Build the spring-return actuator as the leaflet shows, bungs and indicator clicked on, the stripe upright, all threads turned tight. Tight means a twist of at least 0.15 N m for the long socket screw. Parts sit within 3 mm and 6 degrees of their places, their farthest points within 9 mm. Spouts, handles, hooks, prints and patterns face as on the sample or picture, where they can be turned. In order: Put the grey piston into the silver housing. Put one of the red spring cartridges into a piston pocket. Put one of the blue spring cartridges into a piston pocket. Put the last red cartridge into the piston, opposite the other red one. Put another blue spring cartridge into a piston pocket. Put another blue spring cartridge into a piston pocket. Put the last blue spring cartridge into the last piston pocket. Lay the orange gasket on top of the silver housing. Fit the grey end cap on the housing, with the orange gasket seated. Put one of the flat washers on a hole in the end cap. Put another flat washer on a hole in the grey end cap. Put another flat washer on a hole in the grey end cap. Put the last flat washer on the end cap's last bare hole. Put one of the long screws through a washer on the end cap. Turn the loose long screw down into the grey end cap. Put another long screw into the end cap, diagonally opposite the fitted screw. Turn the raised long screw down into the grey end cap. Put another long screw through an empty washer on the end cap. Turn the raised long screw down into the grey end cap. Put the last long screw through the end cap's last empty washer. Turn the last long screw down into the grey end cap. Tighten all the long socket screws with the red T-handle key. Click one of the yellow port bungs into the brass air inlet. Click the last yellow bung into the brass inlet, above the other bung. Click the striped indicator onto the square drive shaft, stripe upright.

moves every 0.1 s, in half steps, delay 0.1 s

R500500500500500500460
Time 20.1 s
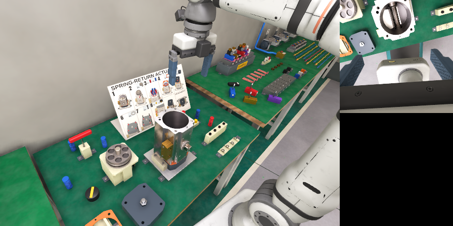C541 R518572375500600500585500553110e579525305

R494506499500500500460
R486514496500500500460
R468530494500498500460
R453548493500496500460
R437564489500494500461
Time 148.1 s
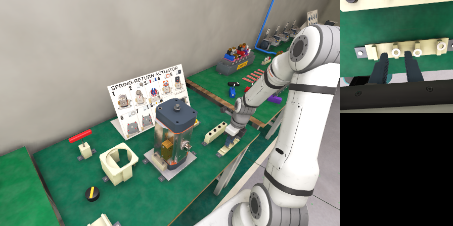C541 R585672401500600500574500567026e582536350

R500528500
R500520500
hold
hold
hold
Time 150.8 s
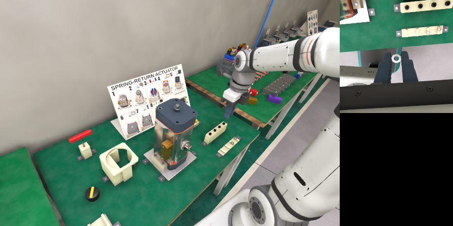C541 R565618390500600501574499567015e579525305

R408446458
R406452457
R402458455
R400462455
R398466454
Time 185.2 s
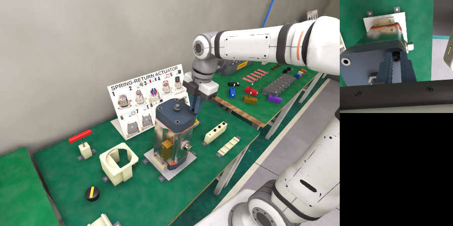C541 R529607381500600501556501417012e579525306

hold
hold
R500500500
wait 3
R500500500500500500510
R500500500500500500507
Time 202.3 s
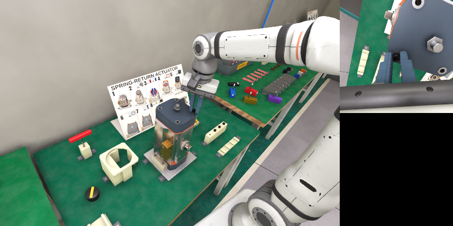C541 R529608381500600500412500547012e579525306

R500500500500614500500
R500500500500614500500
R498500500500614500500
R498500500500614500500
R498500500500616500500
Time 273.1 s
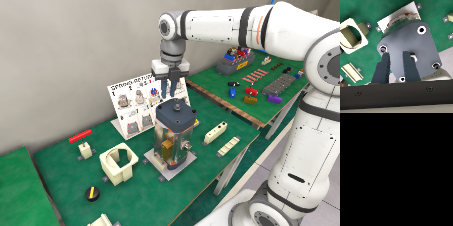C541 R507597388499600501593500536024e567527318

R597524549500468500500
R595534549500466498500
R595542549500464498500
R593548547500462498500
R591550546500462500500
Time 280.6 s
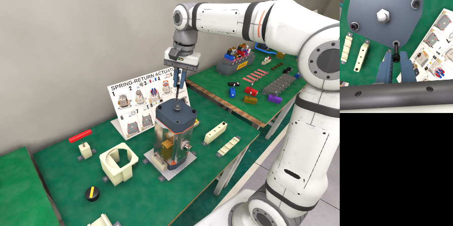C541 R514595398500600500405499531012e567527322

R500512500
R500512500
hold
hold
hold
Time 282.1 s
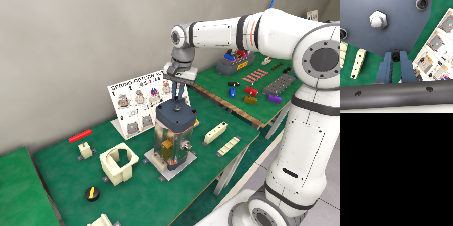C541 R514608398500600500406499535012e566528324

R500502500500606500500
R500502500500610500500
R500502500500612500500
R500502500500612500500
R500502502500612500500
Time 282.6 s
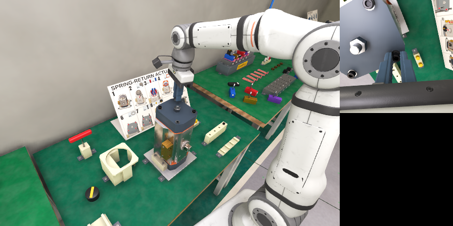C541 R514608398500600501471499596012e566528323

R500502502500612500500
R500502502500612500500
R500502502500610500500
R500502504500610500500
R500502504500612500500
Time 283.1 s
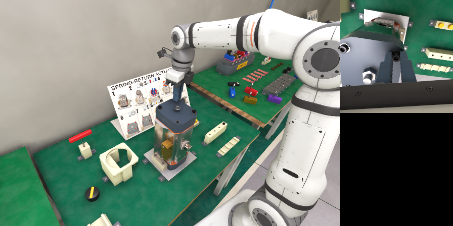C541 R514608398500600500563500578012e566528323

R500502504500612500500
R500502504500612500500
R500502504502612500500
R502502504502612500500
R502502504500612500500
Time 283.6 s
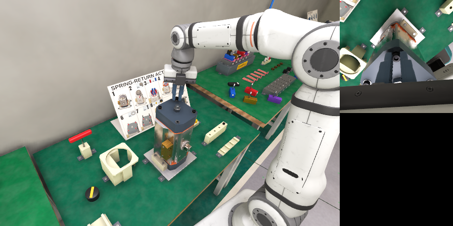C541 R514608397500600500600500491012e566528324

R502502504500612500500
R502502504500612500500
R504502504502604500500
R504502504500568498500
R504502504500528498500
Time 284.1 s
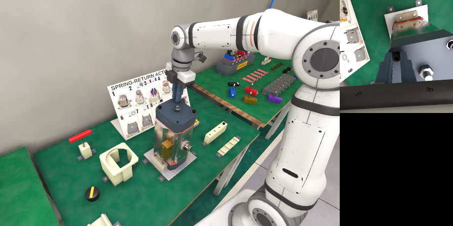C541 R513608398499600500552501414012e566528324

hold
hold
R500500500500500500500
hold
hold
hold
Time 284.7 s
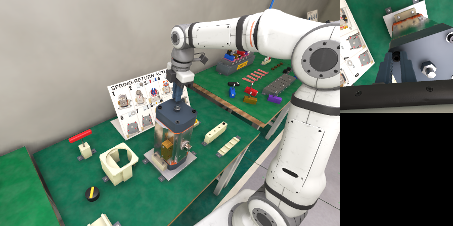C541 R513608398499600500546500411012e566528324

R500500500500500500510
R500500500500500500507
hold
hold
R502500500500496500500
R502500502502462500500
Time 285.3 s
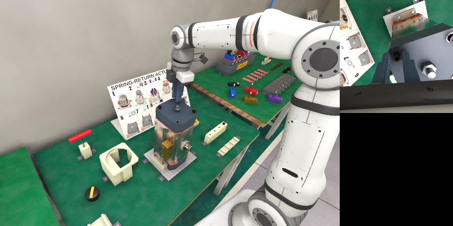C541 R513608398499600500547500411019e566528324

R502500502502418500500
R502500502500390500500
R502500500500384500500
R500500500500384500500
R500498500500382500500
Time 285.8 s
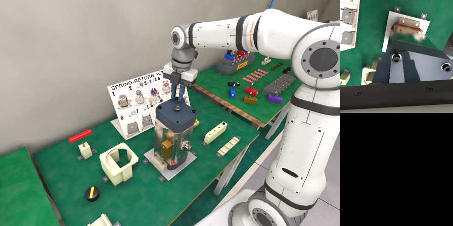C541 R514608398499600500592501460019e566528324

R500498500500382500500
R500500500500382500500
R500500498500382500500
R500500500500382500500
R500500500500384500500
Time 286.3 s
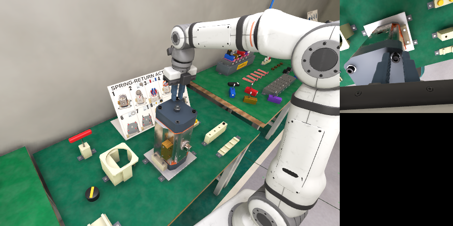C541 R514608398500600500581500558019e566528324

R500498500502384500500
R500498500502382500500
R500498500500382500500
R500500500500382500500
R500500500500384500500
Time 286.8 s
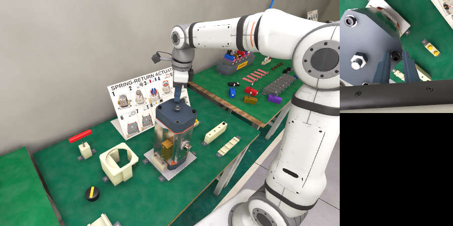C541 R514608398500600500492500600019e566528324

R500500498500384500500
R500498500500382500500
R500500500500382500500
R500500500500382500500
R500500500500384500500
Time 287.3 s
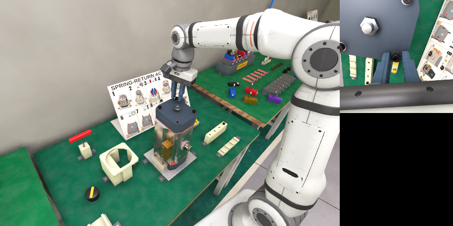C541 R514608398500600500411500545019e566528324

R500498500500386500500
R500498500500420500500
R500500498500462500500
R500500500
R500500500500500500489
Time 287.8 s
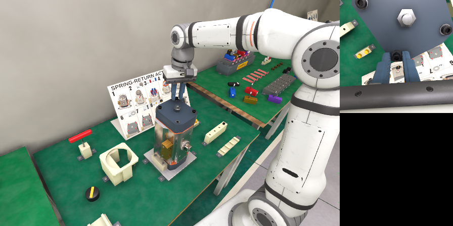C541 R514607398500600500405500470019e566528324

hold
hold
hold
R502500500500504500500
R502500500500538500500
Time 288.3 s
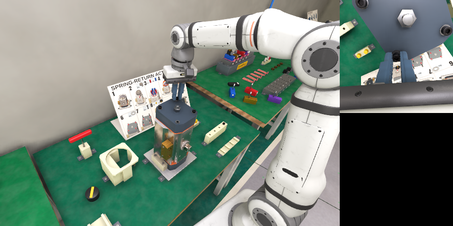C541 R514607398500600500405500470011e566528324

R502500500500580500490
R502500500500608500500
R500500500500616500500
R500500500500618500500
R500500500500618500500
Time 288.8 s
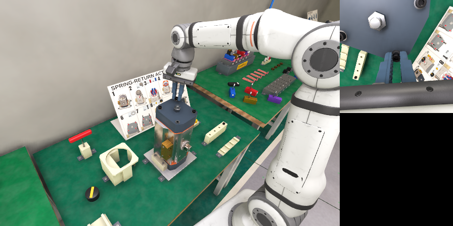C541 R514607398500600500411500545011e566528324

R500500500500618500500
R500500500500616500500
R500500500500616500500
R500500500500618500500
R500500500500618500500
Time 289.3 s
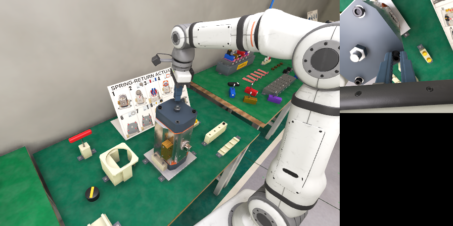C541 R514608398500600500492500600011e566528323

R500500502500618500500
R500500502500618500500
R500500502500618500500
R500500502500616500500
R500500502500616500500
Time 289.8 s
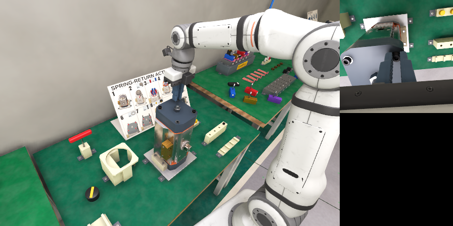C541 R514608398500600500582500558011e566528323

R500500502500618500500
R500500502500618500500
R502500502500618500500
R502500502500616500500
R502500502500618500500
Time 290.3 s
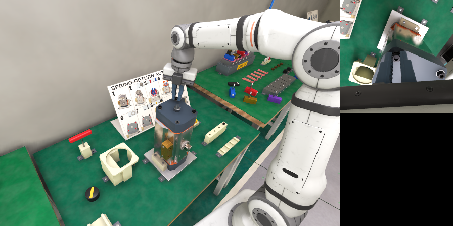C541 R514608398500600500592500460011e566528323

R502500502500614500500
R502500502500580500500
R502500502500536500500
hold
hold
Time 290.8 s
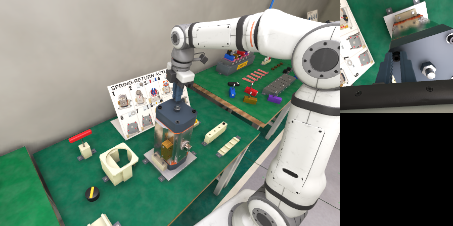C541 R514608398499600500547500412011e566528324

R502500502500500500510
R502500502500500500508
hold
hold
R500500500500496500500
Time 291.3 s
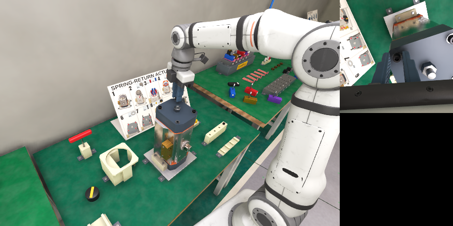C541 R514608398499600500547500412019e566528324

R500500498500462500500
R500500500500418500500
R500500500500390500500
R500500500500384500500
R500500500500384500500
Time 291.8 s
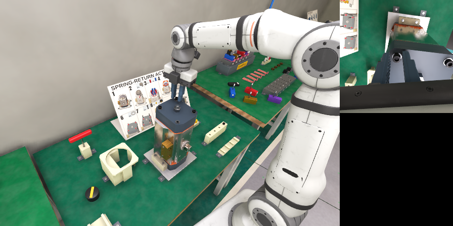C541 R514608398499600500587501451019e566528324

R500500500500382500500
R500500500500382500500
R500500500500382500500
R500498498500384500500
R500498500500384500500
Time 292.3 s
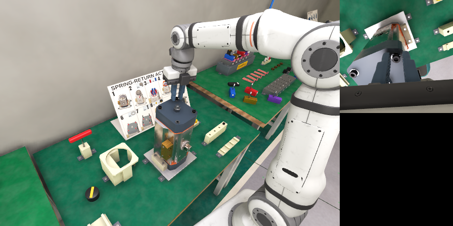C541 R514608398500600500587500549019e566528324

R500500500500382500500
R502500500500382500500
R502500500500382500500
R500500500500384500500
R500500500500382500500
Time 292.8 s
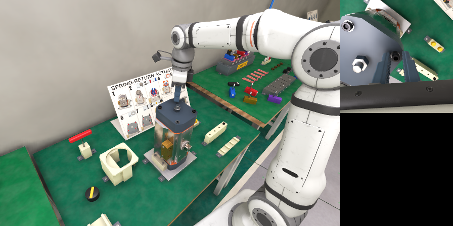C541 R514608398500600500503500600019e566528324

R500500500500382500500
R500498498500382502500
R500500500500384502500
R500500500502384500500
R500500500502382500500
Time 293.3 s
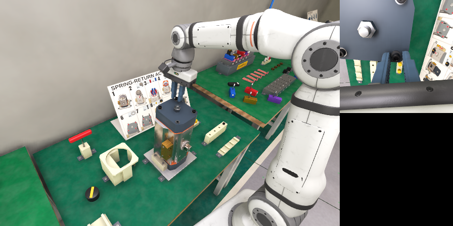C541 R514608398499600500416500554019e566528324

R500498500500382500500
R500498500500386500500
R500500500500420500500
R500500498500464500500
R500500500500492500500
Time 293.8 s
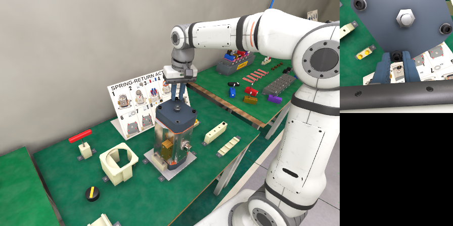C541 R514608398500600500404500471019e566528324

R500500500500500500488
hold
hold
hold
R502500500500502500500
R502500500500536500500
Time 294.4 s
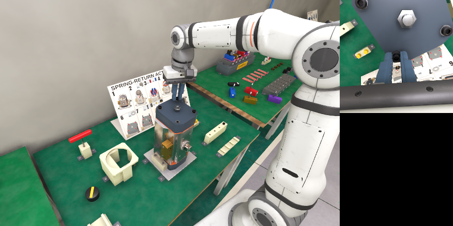C541 R514608398500600500405500470012e566528324

R502500500500580500500
R502500500500610500500
R500500500500618500500
R500500500500620500500
R500500500500618500500
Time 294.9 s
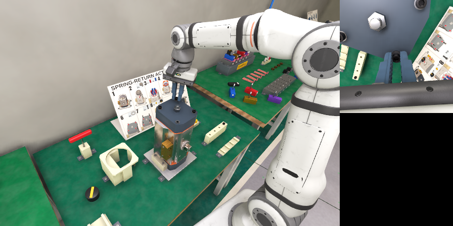C541 R514608398500600500411500545012e566528324

R500500500500616500500
R500500500500616500500
R500500500500618500500
R500500500500618500500
R500500500500618500500
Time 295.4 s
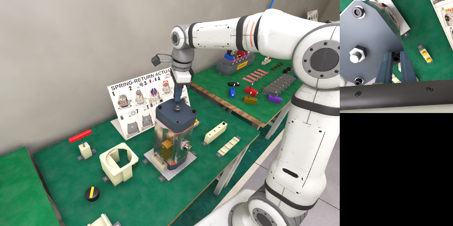C541 R514608398500600500492500600012e566528324

R500500500500618500500
R500500500500618500500
R500500500500616500500
R500500502500616500500
R500500502500618500500
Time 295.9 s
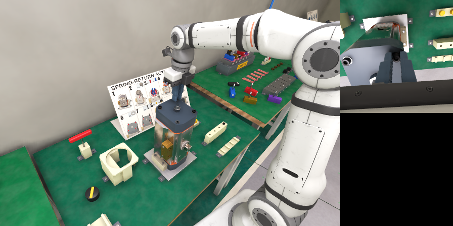C541 R514608398500600500581500558012e566528324

R500500502500618500500
R500500502500618500500
R500500502500618500500
R502500502500618500500
R502500502500616500500
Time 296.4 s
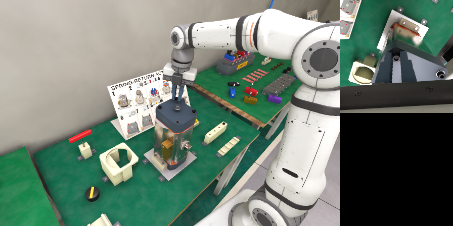C541 R514608398500600500592500460012e566528324

R502500502500614500500
R502500502500580500500
R502500502500538500500
hold
hold
